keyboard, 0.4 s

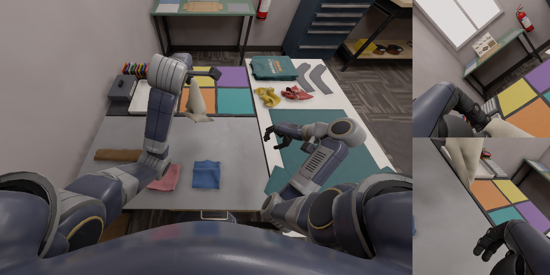R 276 528 278, -15 99 -5, -56 -4 83, 31, tips 15 24 124, 24 70 125, 6 70 125, -10 40 66, -21 39 59. L -65 342 442, 0 93 38, 0 38 -93, 0, tips 15 -37 125, 26 -48 125, 8 -49 126, -10 -43 56, -22 -42 51. Base. Head 0 60. Camera 1530, 0 87 50, 100 0 0

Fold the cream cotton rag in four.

R> a42 f1 w38 k3 q4 j8 x1
